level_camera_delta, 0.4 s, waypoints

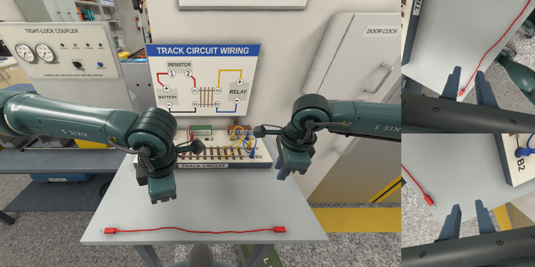R 234 359 294, 7 99 11, 19 -12 97, 26. L -92 346 221, -10 98 15, 28 17 -95, 26. Base. Head 0 37. Camera 1317, 0 60 80, 100 0 0

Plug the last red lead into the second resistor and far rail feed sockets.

R478537412486486457500 L376542465480519543500 B500500500
